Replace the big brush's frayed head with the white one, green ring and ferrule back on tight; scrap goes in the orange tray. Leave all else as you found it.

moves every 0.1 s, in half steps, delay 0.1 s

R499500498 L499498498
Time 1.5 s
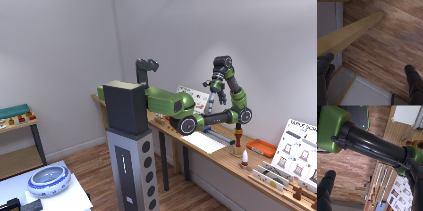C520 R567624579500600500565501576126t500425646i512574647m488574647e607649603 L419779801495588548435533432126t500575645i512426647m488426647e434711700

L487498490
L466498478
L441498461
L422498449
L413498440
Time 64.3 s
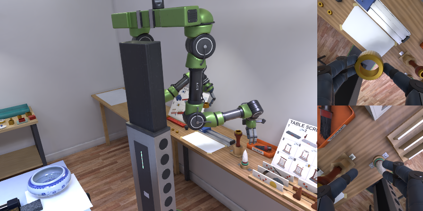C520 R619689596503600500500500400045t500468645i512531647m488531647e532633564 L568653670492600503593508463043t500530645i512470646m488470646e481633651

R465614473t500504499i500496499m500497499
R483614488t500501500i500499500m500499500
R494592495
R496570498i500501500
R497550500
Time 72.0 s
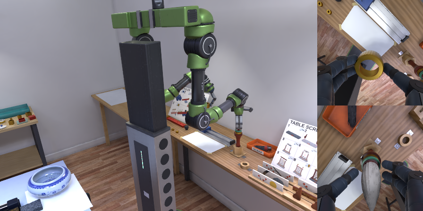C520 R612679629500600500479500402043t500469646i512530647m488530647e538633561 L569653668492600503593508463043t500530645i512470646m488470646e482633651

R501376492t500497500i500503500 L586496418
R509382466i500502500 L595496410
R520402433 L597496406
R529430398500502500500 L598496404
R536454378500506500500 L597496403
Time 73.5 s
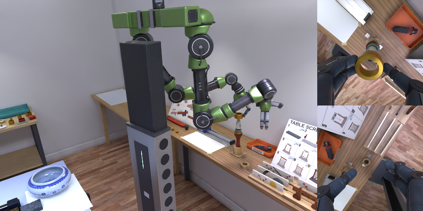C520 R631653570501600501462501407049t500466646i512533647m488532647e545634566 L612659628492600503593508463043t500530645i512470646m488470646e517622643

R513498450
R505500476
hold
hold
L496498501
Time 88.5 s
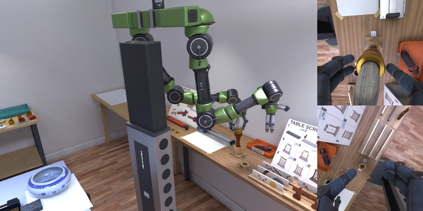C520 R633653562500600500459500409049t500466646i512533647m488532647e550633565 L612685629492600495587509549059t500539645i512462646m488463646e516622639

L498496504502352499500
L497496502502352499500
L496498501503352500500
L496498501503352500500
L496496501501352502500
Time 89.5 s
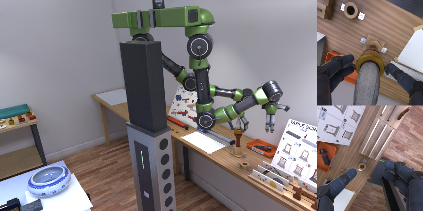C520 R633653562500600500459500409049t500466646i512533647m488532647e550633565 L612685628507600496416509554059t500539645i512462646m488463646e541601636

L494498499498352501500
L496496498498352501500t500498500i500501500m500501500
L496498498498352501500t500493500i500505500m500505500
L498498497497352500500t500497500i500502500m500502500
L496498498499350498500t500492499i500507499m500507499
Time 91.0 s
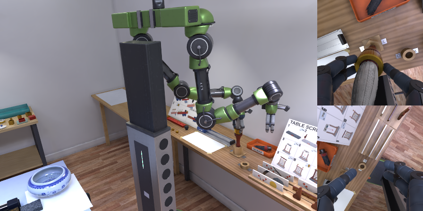C520 R633653562500600500459500409049t500466646i512533647m488532647e550633565 L612685628499600508511508401044t500530645i512469646m488469646e525617646

L496498501500504500500t500483496
L496498501500524500500t500482495i500515497m500515497
L496498501500550500500
L496498501500586500500
L496498501500616500500
L496498501500636500500
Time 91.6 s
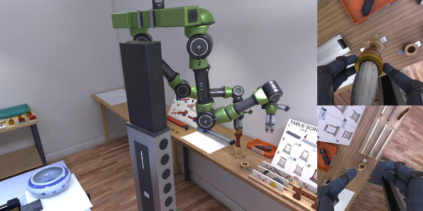C520 R633653562500600500459500409049t500466646i512533647m488532647e550633565 L612685628501600508489508401044t500530645i512469646m488469646e528615645

L496498501500644500500
L494498502500648500500
L494498502501648502500
L494498502501650502500t500483496i500514497m500514497
L494498502501650502500
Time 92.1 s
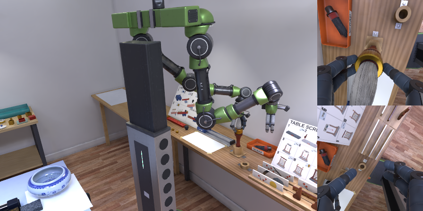C520 R633653562500600500459500409049t500466646i512533647m488532647e550633565 L612685628508600504412509453044t500530645i512469646m488469646e540604642

L495498504501650502500
L497498502503648500500
L497498502503648500500
L498500501502648499500
L498500501502650499500
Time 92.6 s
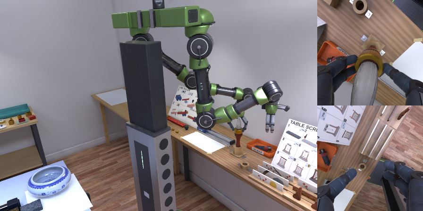C520 R633653562500600500459500409049t500466646i512533647m488532647e550633565 L612685629507600495414508551044t500530645i512469646m488469646e542601636

L498498501502650499500
L498498501503650498500
L500498500503650498500
L500500500502650496500
L500500500500650497500
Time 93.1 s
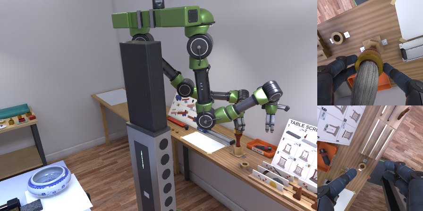C520 R633653562500600500459500409049t500466646i512533647m488532647e550633565 L612685629499600491499509600044t500530645i512469646m488469646e529612635

L500498500500650497500
L499498498500650497500
L499500498499650496500
L499498498498642497500t500488497i500510498m500510498
L500498500496610495500t500496499i500503499m500503499
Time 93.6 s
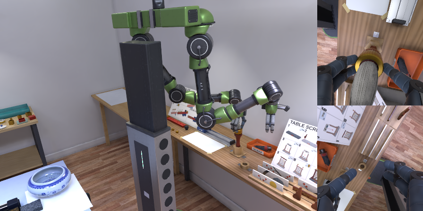C520 R633653562500600501459500409049t500466646i512533647m488532647e550633565 L612685629491600497585509552044t500530645i512469647m488469646e517621639

L500498500498570497500t500501500i500499500m500499500
L500498500498534497500t500502500i500498500m500498500
Lt500503500i500497500m500497500
Lt500503500i500497500m500497500
Lm500497500
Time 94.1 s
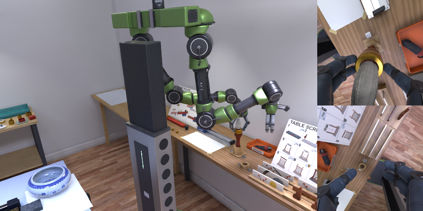C520 R633653562500600500459500409049t500466646i512533647m488532647e550633565 L612685629492600500600508504049t500533645i512467647m488467646e514623641

hold
Lt500501500m500499500
L497498500500488500500t500504501i500497500m500497500
L496498501500466500500
L496498501500432500500
L496500501500398500500
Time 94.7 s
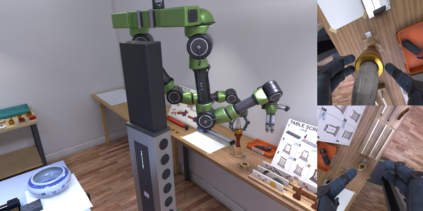C520 R633653562500600500459500409049t500466646i512533647m488532647e550633565 L612685629492600499599508509057t500538645i512463647m488463646e514623641

L496500501502372499500
L498498501502358499500
L500496503502354499500
L498496501502352499500
L497496502503352500500
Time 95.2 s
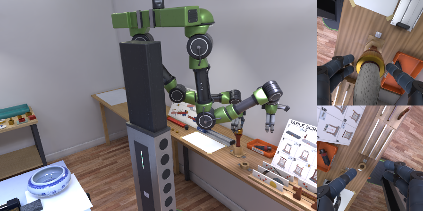C520 R633653562500600500459500409049t500466646i512533647m488532647e550633565 L612685629495600493560509579059t500539646i512462647m488462646e520619637

L496498501503350500500
L494496502503350500500
L494496502503352500500
L494496502501352502500
L494496502501352502500
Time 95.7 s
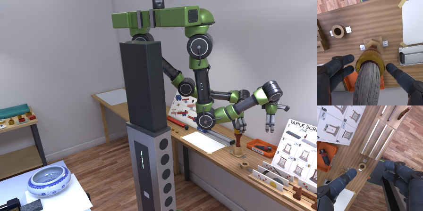C520 R633653562500600500459500409049t500466646i512533647m488532647e550633565 L612685628504600492463509593059t500539646i512462647m488462646e534609635

L493496500500352503500
L494496499498352501500
L494496499498352501500
L494498499498350501500
L496498498498350501500t500498500i500502500m500501500
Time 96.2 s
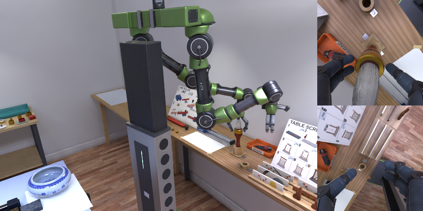C520 R633653562500600500459500409049t500466646i512533647m488532647e550633565 L612685628508600499402508517059t500539646i512462647m488462646e543599638

L496498498498350501500t500493499i500505500m500505500
L498498497497352500500t500497500i500502500m500502500
L497498500497352500500t500493499i500506500m500506500
L497498500499352498500t500502500i500499500m500499500
L499498498499350498500m500499500
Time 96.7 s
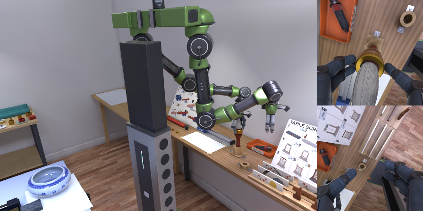C520 R633653562500600501459500409049t500466646i512533647m488532647e550633565 L612685628505600507435508425052t500534645i512466647m488465646e537607644

L498496497497372500500t500499500i500501500m500501500
L498498497497410500500t500492499i500506499m500506499
L496498498497450500500t500482496i500514498m500514498
Lt500474492i500520495m500520495
Lt500481495i500515497m500514497
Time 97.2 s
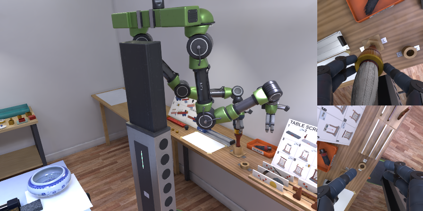C520 R633653562500600501459500409049t500466646i512533647m488532647e550633565 L612685628499600508508508401046t500531645i512468646m488468646e526616645

Lt500486497i500512498m500511498
Lt500488497i500510498m500510498
Lt500489498m500509499
L497498500502504499500t500487497i500511498m500510498
L497498500502522499500t500479493i500518495m500517496
L496498501500548500500t500476492i500520495m500519495
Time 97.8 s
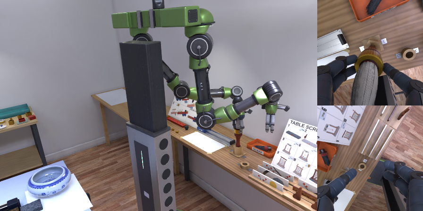C520 R633653562500600500459500409049t500466646i512533647m488532647e550633565 L612685628499600508510508401044t500530645i512469646m488469646e525617646

L496498501500584500500t500475492i500522495m500521495
L497498502500614500500i500522494
L496498501500634500500
L494498502498642501500
L494498502498644501500t500477493i500520495m500519495
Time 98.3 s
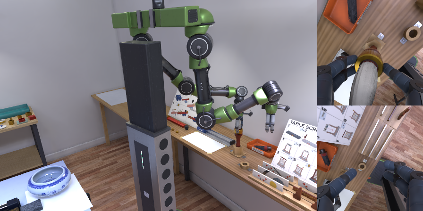C520 R633653562500600500459500409049t500466646i512533647m488532647e550633565 L612685628505600507448509415043t500530644i512469646m488469646e533611645

L494498502500644503500
L494498502501646502500
L494498502501646502500
L495498504501646502500
L497498502503646500500
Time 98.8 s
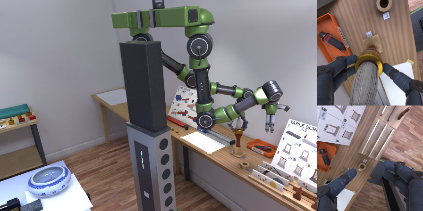C520 R633653562500600500459500409049t500466646i512533647m488532647e550633565 L612685628508600500400508498043t500530644i512469646m488469646e543600640

L497498502502646499500
L498498501502646499500
L498498501502646499500
L498498501502644499500
L500498503502634499500
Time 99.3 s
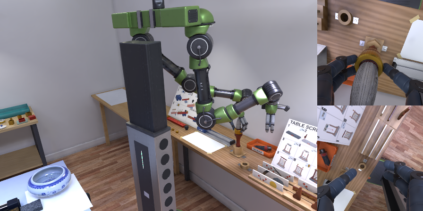C520 R633653562500600500459500409049t500466646i512533647m488532647e550633565 L612685629504600492445509583043t500530644i512469646m488469646e538604635

L498498501503618498500
L498498501503598498500
L500498500502580496500
L500498500500570497500
L500498500500566497500
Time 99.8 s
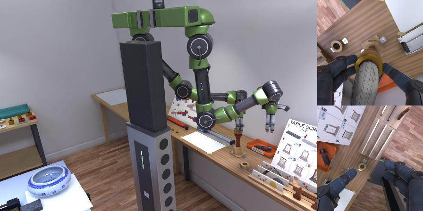C520 R633653562500600501459500409049t500466646i512533647m488532647e550633565 L612685629498600492515508599043t500530644i512469646m488469646e528614635

L499498498499564498500
L497498500499564498500
L497498500499564498500
L497498500500562497500
L497498500500552497500
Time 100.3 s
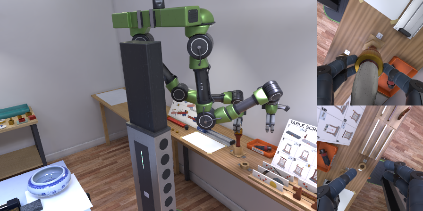C520 R633653562500600500459500409049t500466646i512533647m488532647e550633565 L612685629495600494555508583044t500530644i512469647m488469646e522618637

L496498501500540497500
L497498500499530498500t500478493m500517495
L497498500500496500500
hold
hold
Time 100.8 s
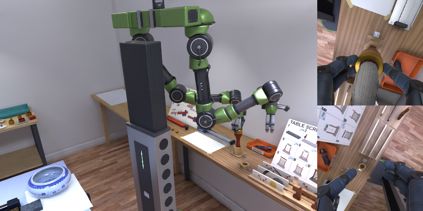C520 R633653562500600500459500409049t500466646i512533647m488532647e550633565 L612685629494600495569508572043t500530644i512470647m488470646e519620638

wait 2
L496496501t500483496i500514496m500513497
Lt500494499i500505499m500505499
L496494501t500501500i500499500m500499500
L497488500
L497460500t500501500i500498500m500498500
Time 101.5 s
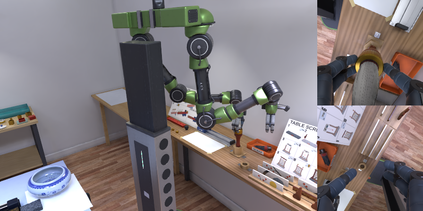C520 R633653562500600500459500409049t500466646i512533647m488532647e550633565 L612685629494600495567508574046t500532645i512468647m488469646e519620637

L497428500499500498500i500499500m500499500
L497396500t500505500i500494500m500494500
L494378502i500496500m500496500
L484368505t500509500i500492500m500492500
L466372508497500500500t500507501
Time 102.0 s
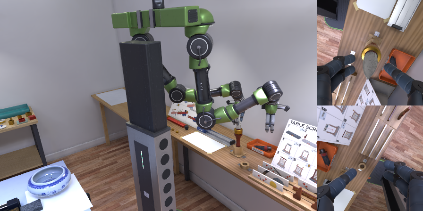C520 R633653562500600501459500409049t500466646i512533647m488532647e550633565 L612669629495600495567507574055t500536645i512464647m488464646e519620638

L432398513
L400428520
L376460525
L369480525
L384492522501500502500
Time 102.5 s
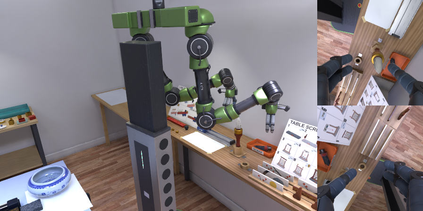C520 R633653562500600501459500409049t500466646i512533647m488532647e550633565 L597652632496600493567508574066t500542646i512459647m488459646e510625640

L408498516
L443500510
hold
hold
hold
